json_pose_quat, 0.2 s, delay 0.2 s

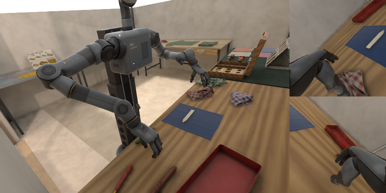R 447 -371 871, 1 0 -100, 100 9 1, 41, tips 17 18 123, 26 76 125, 6 76 125, -15 77 121. L 418 271 924, 0 -1 -100, -97 24 0, 96, tips 17 13 122, 29 -106 123, 6 -107 125, -18 -107 121. Base. Camera 749 -716 1379, -58 66 -47, 78 61 -11
{"right": {"position": [0.447, -0.371, 0.871], "rotation": [0.002, 0.676, 0.737, 0.005], "gripper": 0.041, "thumb": [0.017, 0.018, 0.123], "index": [0.026, 0.076, 0.125], "middle": [0.006, 0.076, 0.125], "ring": [-0.015, 0.077, 0.121]}, "left": {"position": [0.418, 0.271, 0.924], "rotation": [0.003, 0.617, -0.787, 0.004], "gripper": 0.096, "thumb": [0.017, 0.013, 0.122], "index": [0.029, -0.106, 0.123], "middle": [0.006, -0.107, 0.125], "ring": [-0.018, -0.107, 0.121]}, "base": [0.000, 0.000, 0.000]}

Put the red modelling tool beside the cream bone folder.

{"right": {"position": [0.428, -0.447, 0.865], "rotation": [0.002, 0.657, 0.754, 0.004], "gripper": 0.042, "thumb": [0.017, 0.017, 0.123], "ring": [-0.016, 0.076, 0.121]}, "left": {"position": [0.418, 0.271, 0.923]}}
